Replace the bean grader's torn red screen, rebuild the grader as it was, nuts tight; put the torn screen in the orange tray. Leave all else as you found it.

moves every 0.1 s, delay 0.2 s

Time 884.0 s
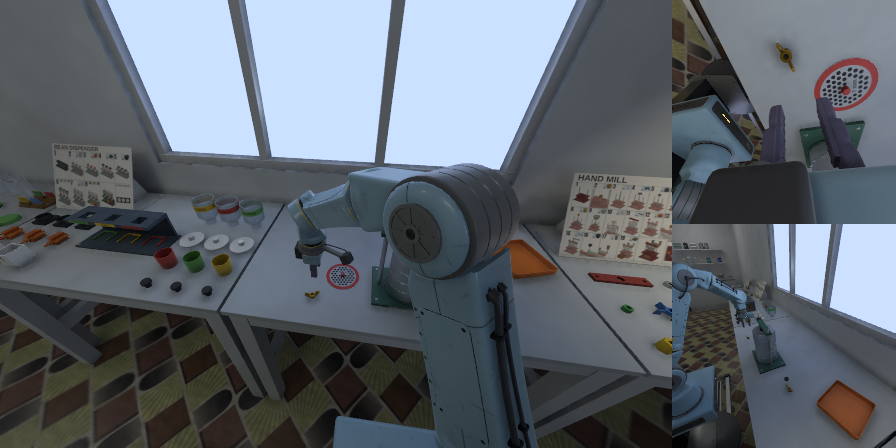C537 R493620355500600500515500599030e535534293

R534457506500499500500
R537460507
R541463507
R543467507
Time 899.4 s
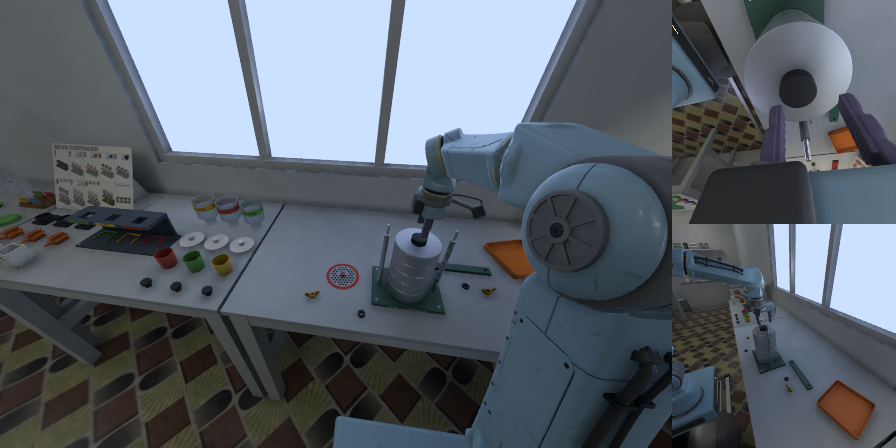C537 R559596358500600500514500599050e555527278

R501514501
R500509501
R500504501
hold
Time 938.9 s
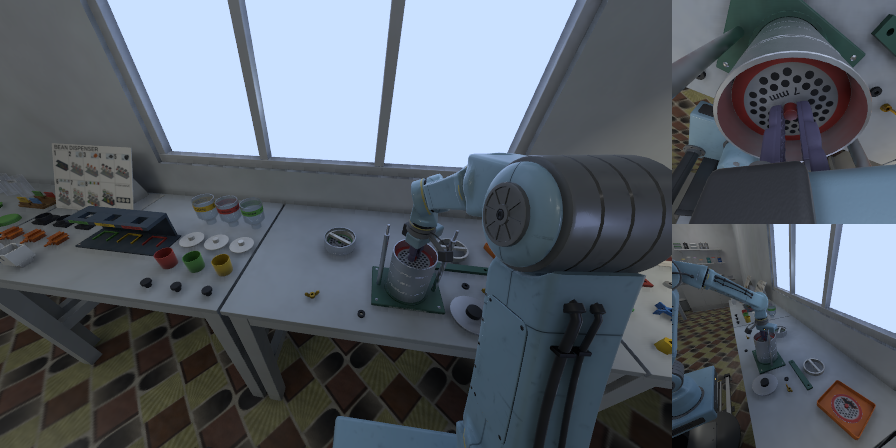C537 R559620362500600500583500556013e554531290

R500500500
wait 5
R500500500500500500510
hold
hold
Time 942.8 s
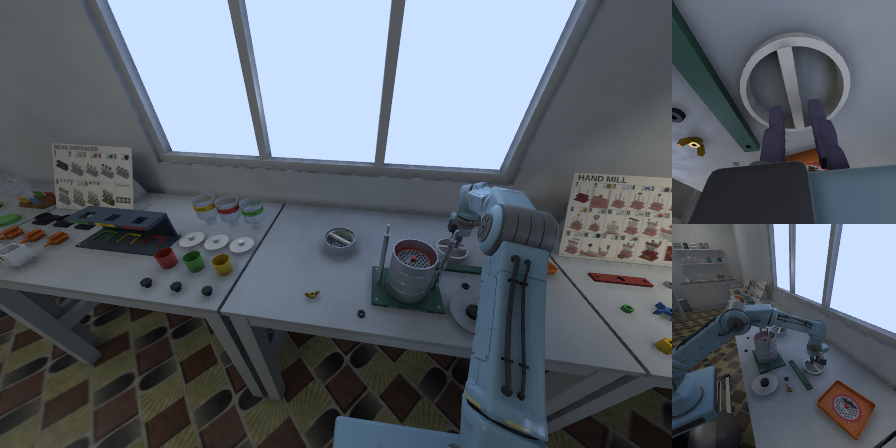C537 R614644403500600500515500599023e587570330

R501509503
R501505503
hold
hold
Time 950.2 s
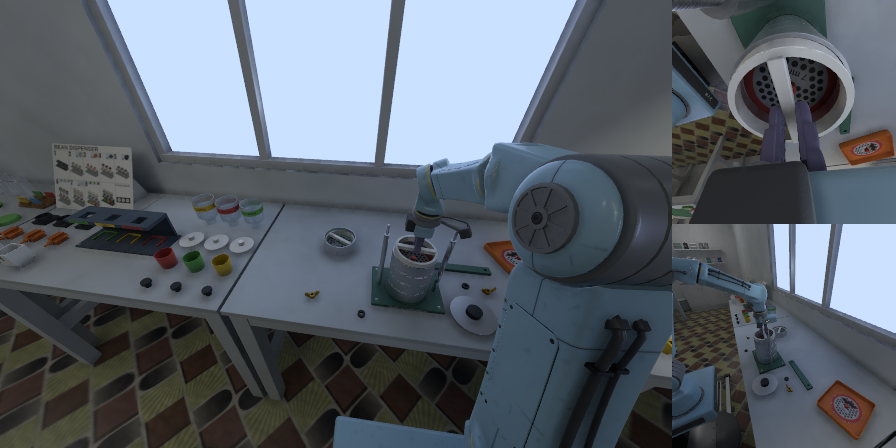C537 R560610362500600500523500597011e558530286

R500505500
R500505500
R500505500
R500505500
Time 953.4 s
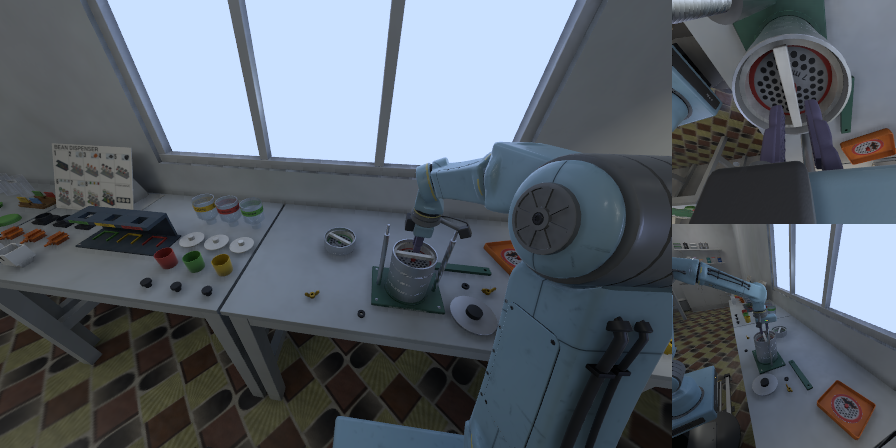C537 R558607363500600500526500597018e557530287

R465513540499507500500
R463519538500507500500
R461523535500507500500
R459524532500507500500
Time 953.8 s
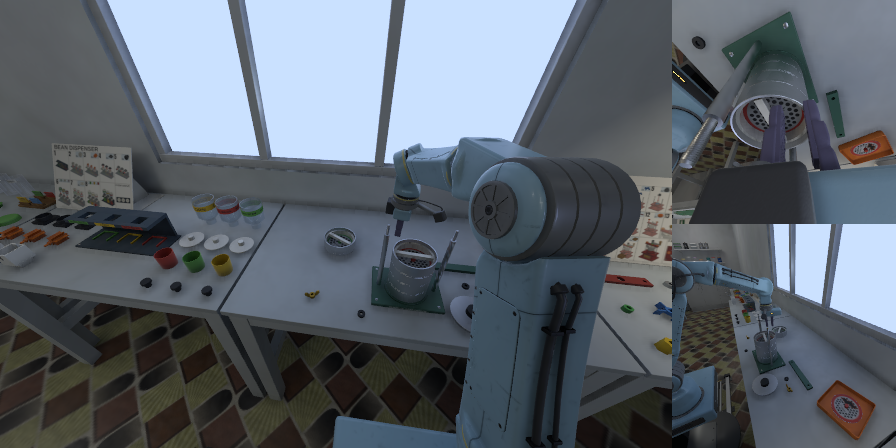C537 R546608379500600500536500593018e552538303

R458526528500507500500
R457527525501508500500
R457528521501508500500
R455528518500507500500
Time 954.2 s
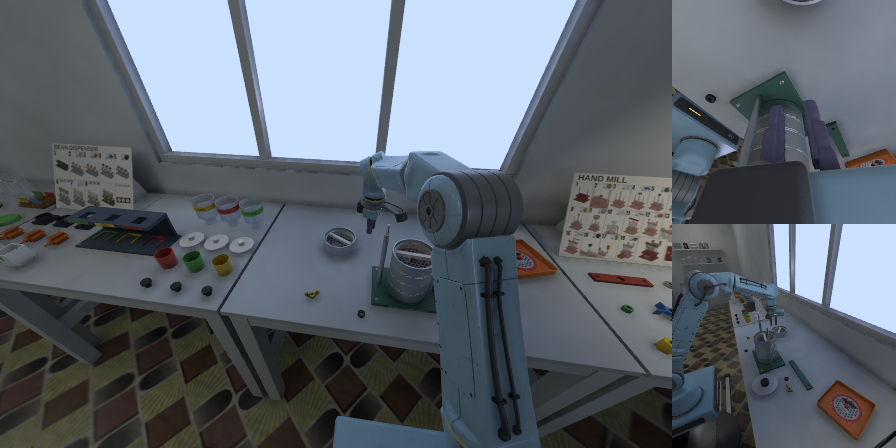C537 R525621394500600500548500588018e543549317

R455529515500507500500
R457528512500507500500
R465524508500507501500
R475518505500507501500
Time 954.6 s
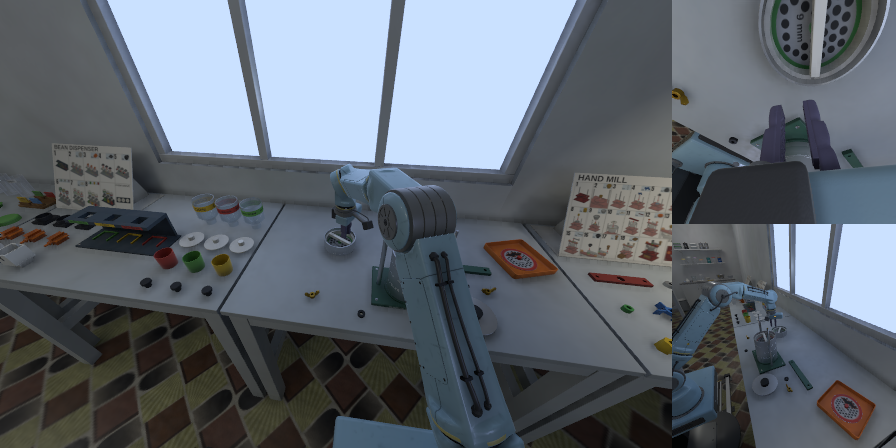C537 R508632400501600500556500583018e532561327

R488509502
R496503500
R500500500501501500500
R500500500
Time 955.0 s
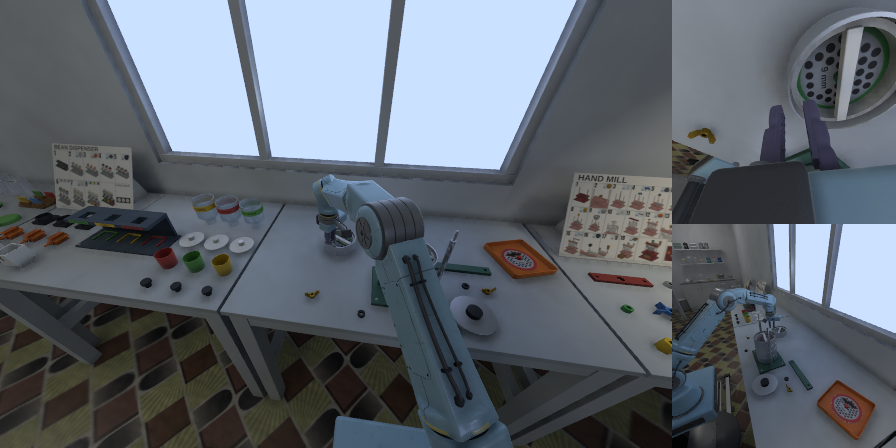C537 R499638402500600500562500578018e528565329

R500500500500500500500
hold
R501501500
R501506501
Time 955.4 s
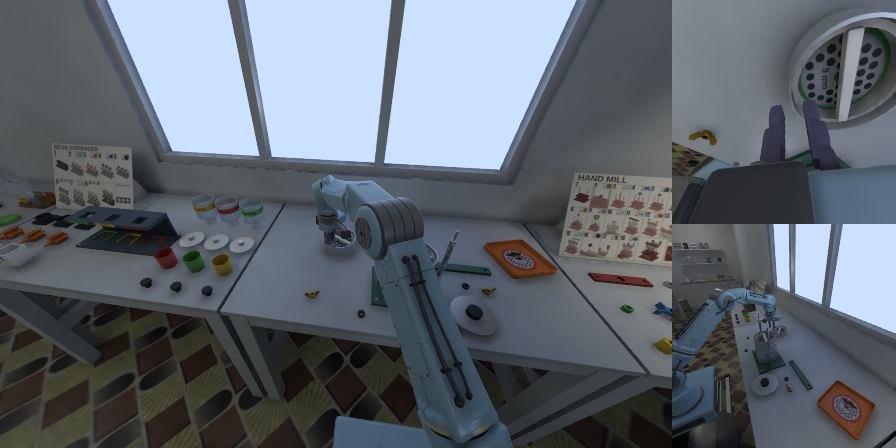C537 R499638402500600500563500578018e527565329

R501512502
R502513502
R503510502
R502506502
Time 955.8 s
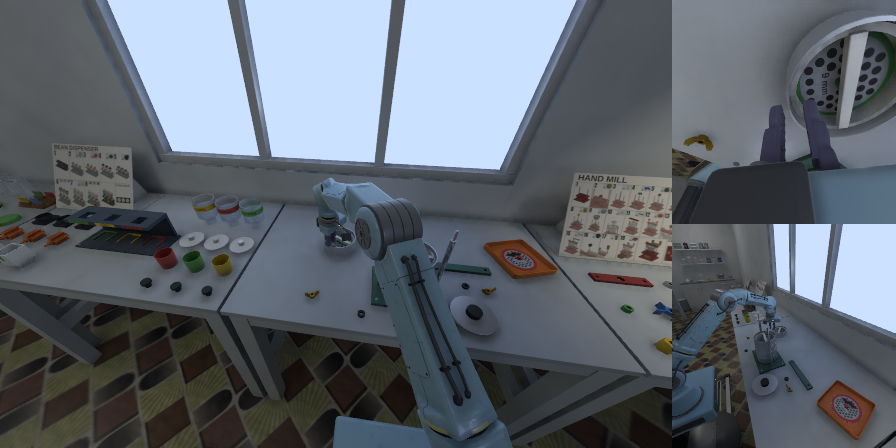C537 R500642403500600500563500578018e528567330

hold
hold
hold
R500500500500500500482
hold
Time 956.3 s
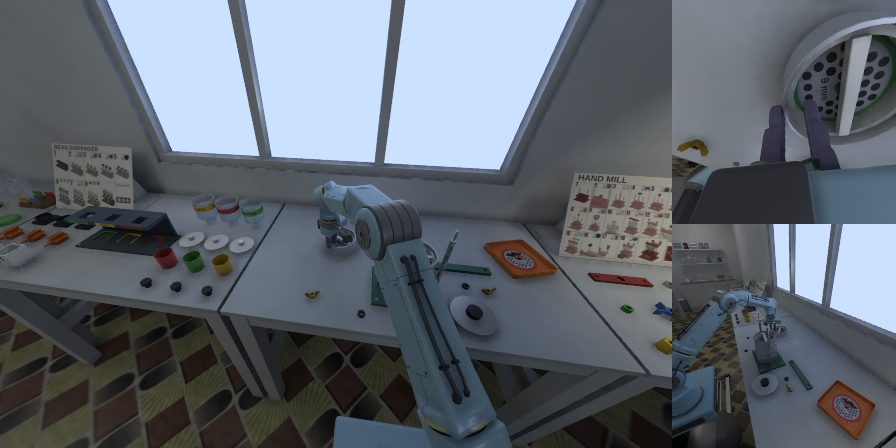C537 R500644403500600500563500578018e528567331

hold
hold
hold
hold
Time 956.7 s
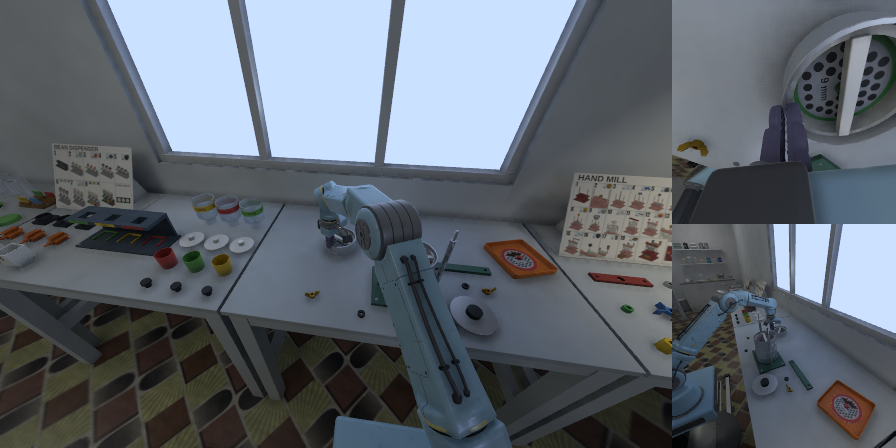C537 R500644403500600500563500578003e528567331

R500497500
R500493500
R503483499500498500500
R508472498500495500500
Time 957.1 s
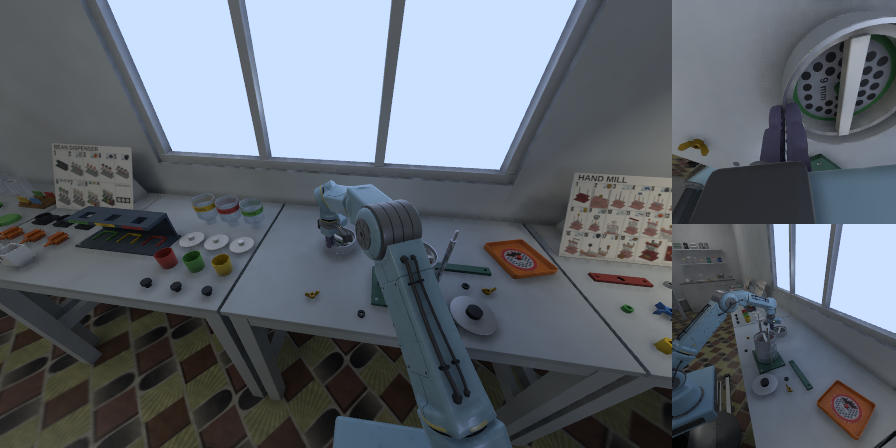C537 R500642403500600500563500578003e528567330

R517462495501494500500
R528460492501493500500
R536462488500493499500
R540467487500493499500
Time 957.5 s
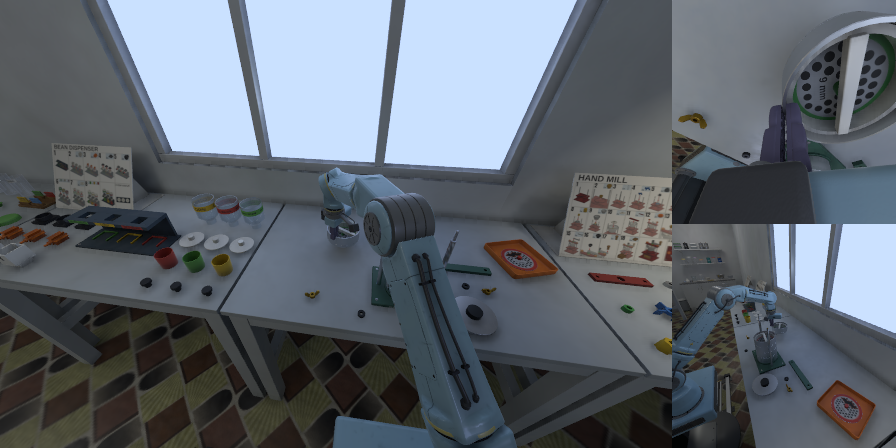C537 R507628401500600500556500583003e533559326

R541470484500493500500
R542471482500493500500
R541472480500493500500
R542473478500493500500
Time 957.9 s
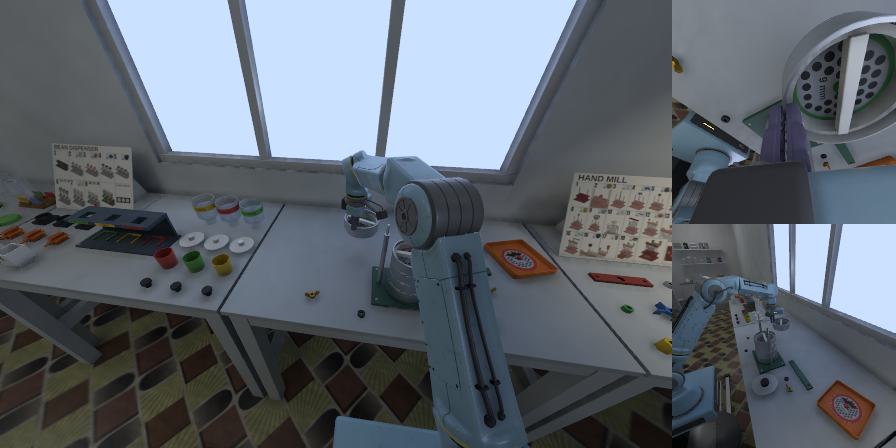C537 R525615394500600500547500588003e544548316

R541475476500493500500
R539476473501493499500
R537477469501493499500
R534478465500493500500
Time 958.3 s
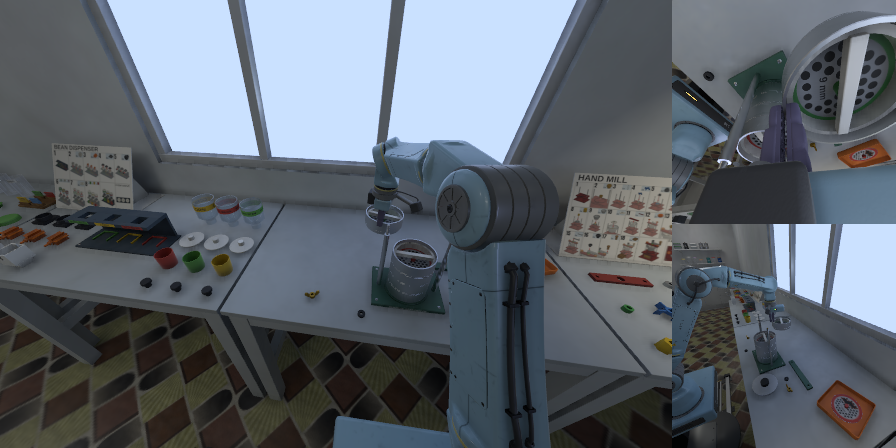C537 R543604383500600500537500593003e553538304

R529481461500493500500
R523483457500493500500
R517489453500493500500
R509498453500494500500
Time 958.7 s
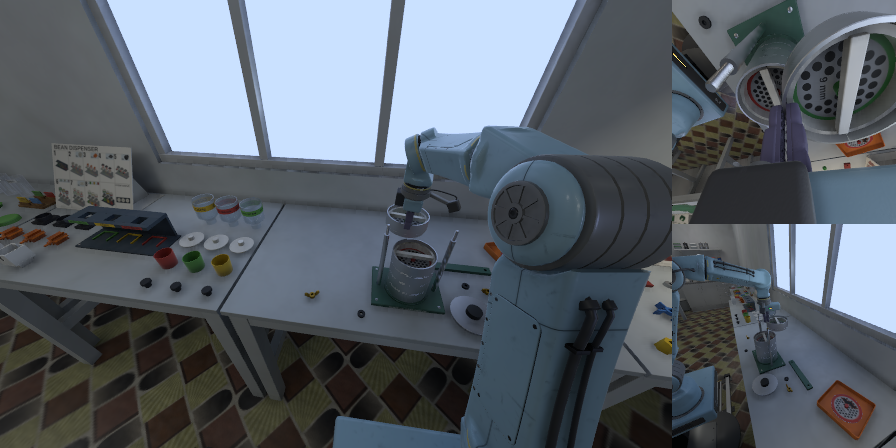C537 R556595366500600500527500596003e557530286

R503508460500494499500
R500517474500493499500
R499518488500494500500
R499512496
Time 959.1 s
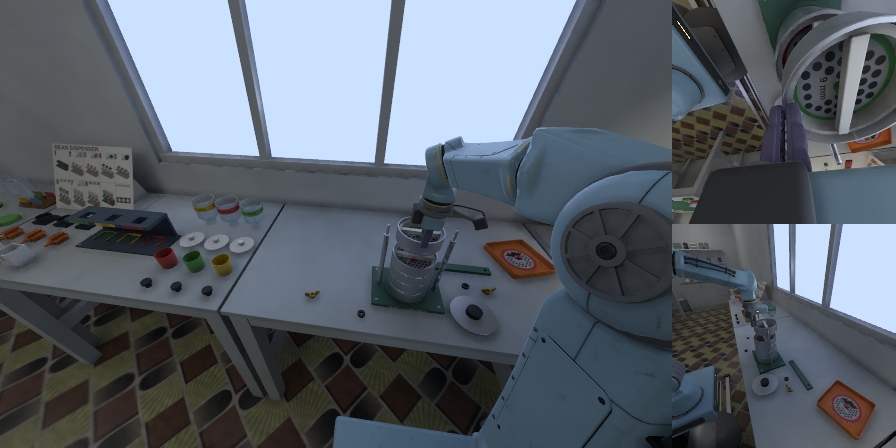C537 R558598350500600500517500599003e556526271

R500504500
R500501501
hold
hold
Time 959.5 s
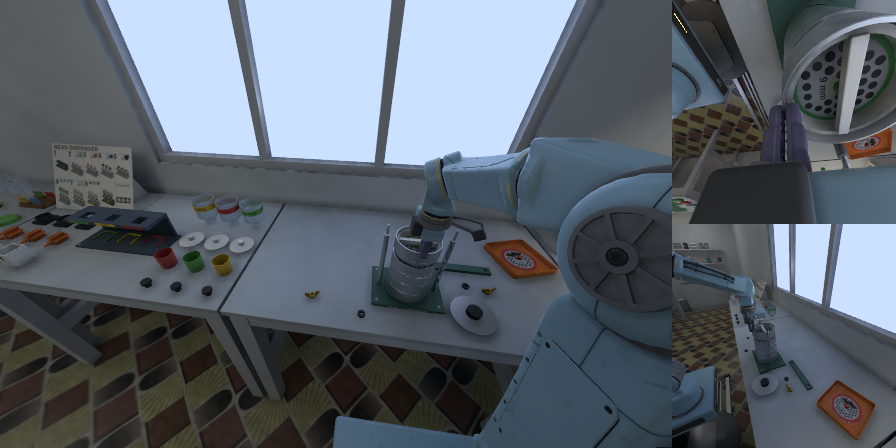C537 R558602348500600500514500599003e556526271

R500500501
R501502501
R501504501
R500504500
R500504500
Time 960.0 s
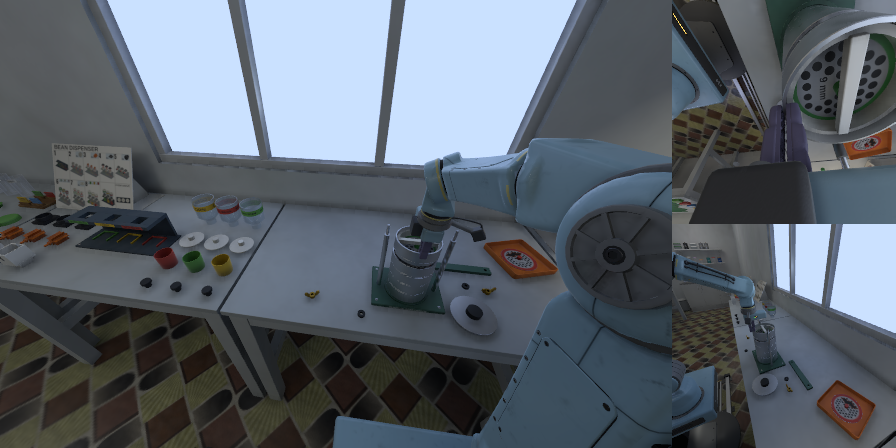C537 R558603349500600500514500599003e556526272

R500504500
R500504500
R500504500
R500504500
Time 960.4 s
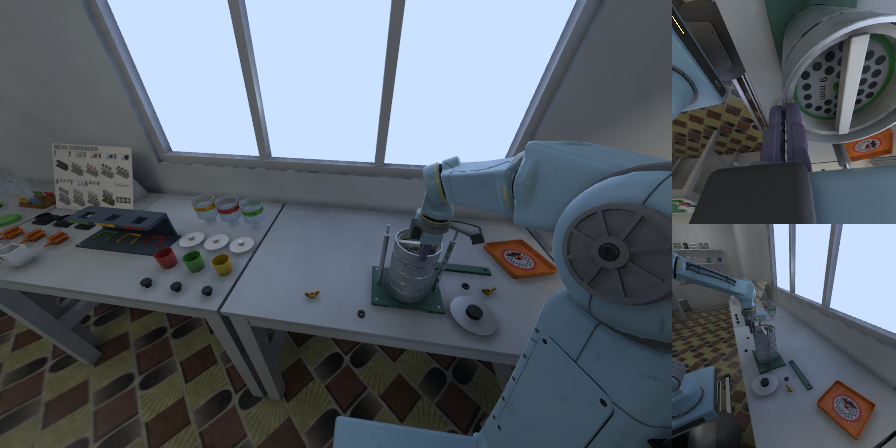C537 R558605349500600500514500599003e556526272

R500504500
R500503500
hold
R500500500
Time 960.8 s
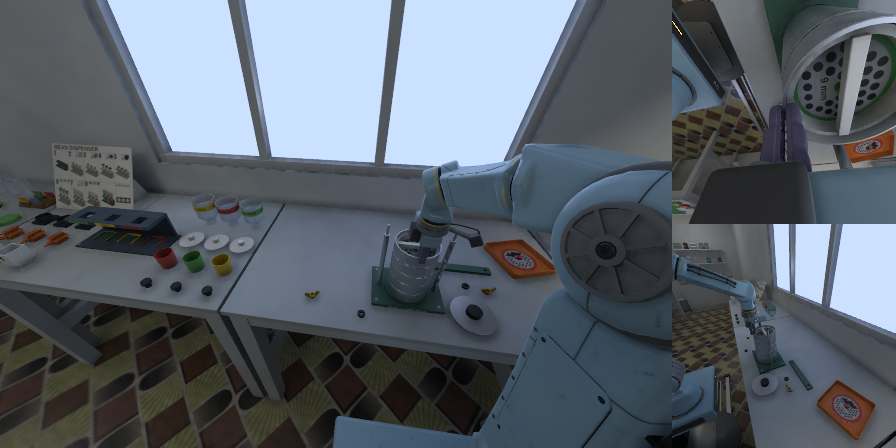C537 R558606349500600500514500599003e556526273

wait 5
R500500500500500500512
hold
hold
hold
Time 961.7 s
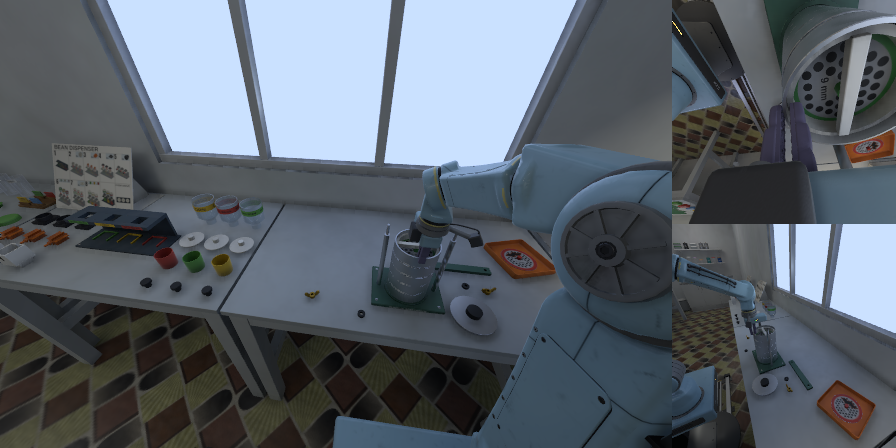C537 R558606349500600500514500599017e556526273

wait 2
R499497499
R499493498
R500488498
R501485498500500500532
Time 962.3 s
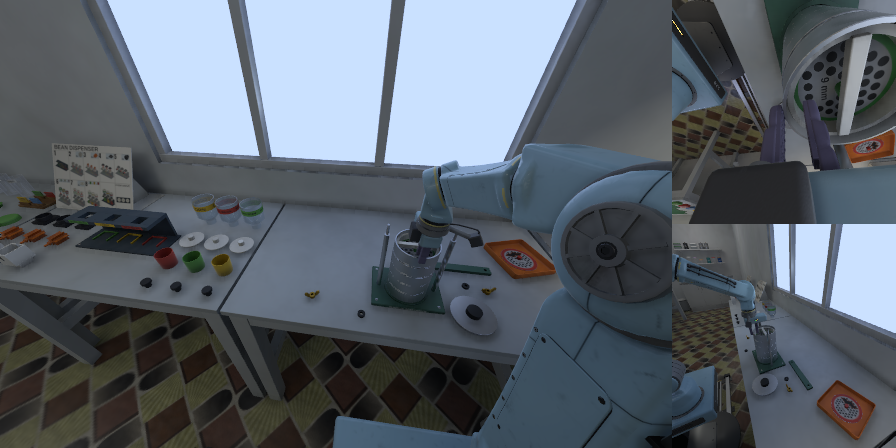C537 R558605348500600500514500599018e556526272

R504483494
R509482488
R519491479
R528502472
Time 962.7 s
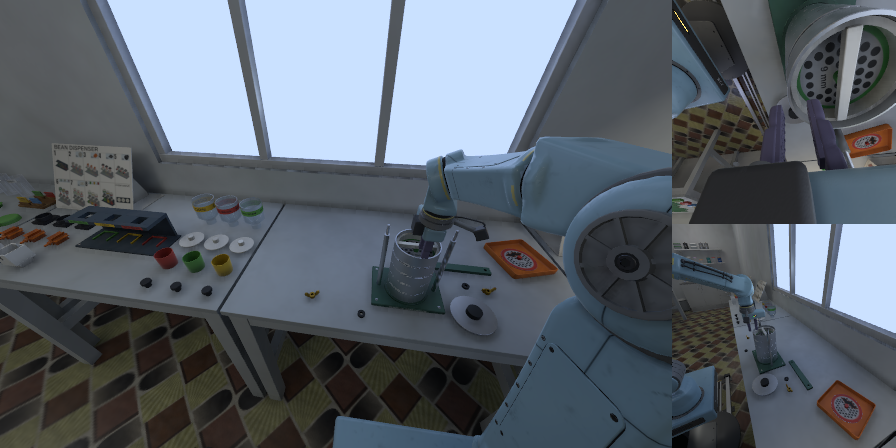C537 R559599346500600500514500599033e556525267

R534514472
R536522477
R538528483
R538531489
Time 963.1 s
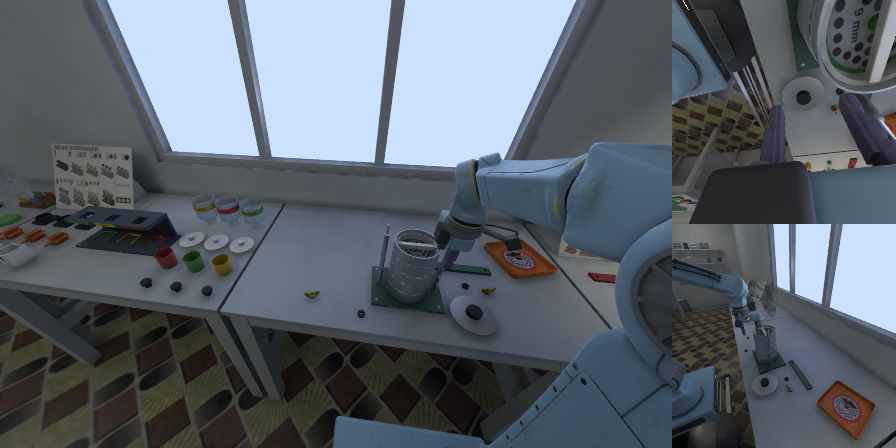C537 R572601335500600500514500599050e556524259

R537535495
R535537500
R531539503
R528541505
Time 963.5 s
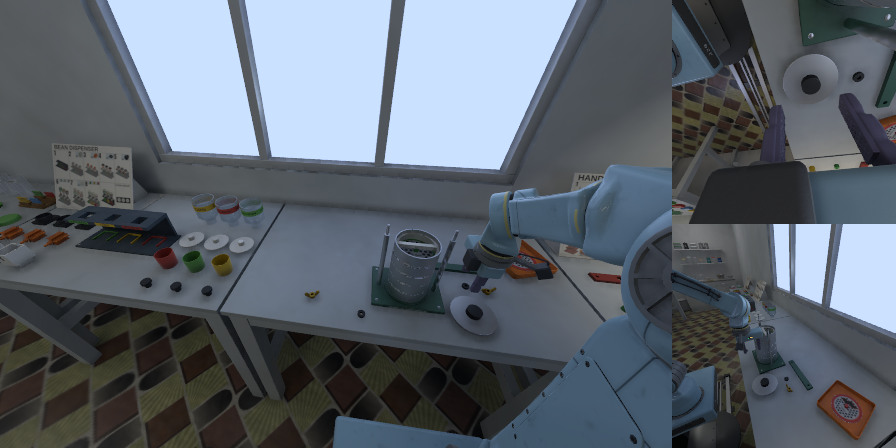C537 R588615331500600500514500599050e561525267

R523542505
R518542505
R509535503
R504525501501501500500
